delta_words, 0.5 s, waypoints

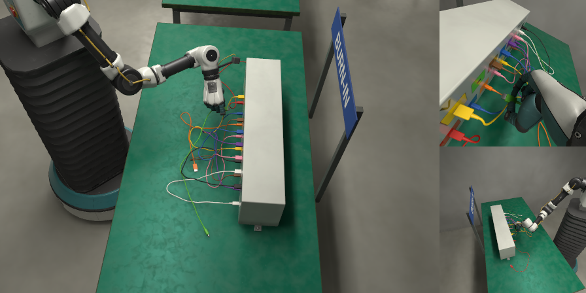R 52 1245 1046, 27 96 -1, -3 0 -100, 4, tips 18 33 106, 20 59 108, 6 46 63, -10 44 56, -22 42 51. Base. Camera 1344, 3 82 57, 100 -3 0

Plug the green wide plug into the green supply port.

R right 7 up 1 cw 1 close 4t501509496i500490494m500500499r500500499l500500500 B500500500
